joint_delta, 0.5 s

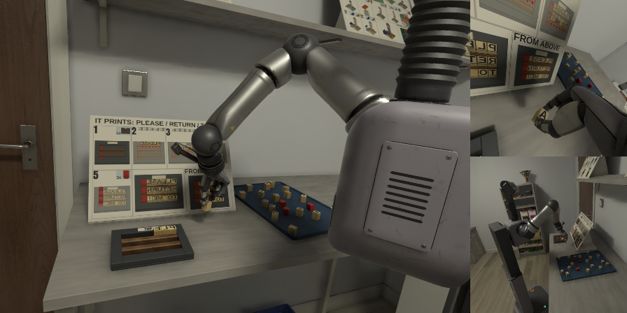R joints 131 17 29 111 101 66 -12, 464 -155 81, 18 11 -98, -8 -99 -12, 8, tips 13 24 104, 13 52 106, 6 38 52, -9 36 47. Torso joints 822. Base. Camera 74 439 379, 46 -86 -23, -86 -49 10

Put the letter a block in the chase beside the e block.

R441450569425374383230492t501511497i501489496m500500500r500500500 B500500500
